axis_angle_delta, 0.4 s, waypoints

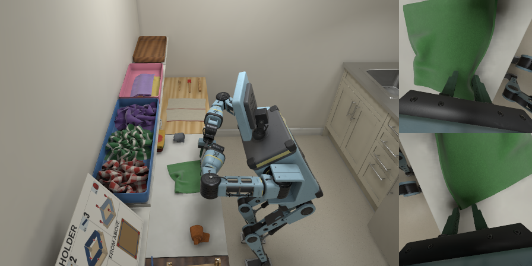R 408 -227 47, 20 9 -98, 98 -4 19, 29. L 410 -62 51, 29 -5 -96, -96 -1 -29, 34. Base. Camera 532 1171 1348, -5 -78 -62, -100 5 2

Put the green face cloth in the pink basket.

right position: -0.1 -1.0 2.0; rotation: 1.00 0.07 0.02 0.7; gripper: 3.7
left position: -0.4 2.5 2.5; rotation: -0.12 0.99 -0.08 3.9
base: 0.0 0.0 0.0
